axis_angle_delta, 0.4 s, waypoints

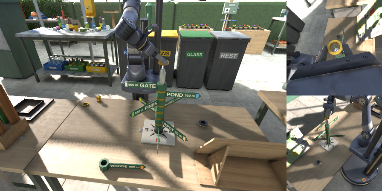R 451 203 477, -29 71 -64, 93 36 -1, 47. Base. Camera 1167 200 729, -84 -11 -54, -13 99 0

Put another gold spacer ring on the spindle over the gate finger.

position: -0.1 -0.2 -3.3; gripper: 3.7
base: 0.0 0.0 0.0
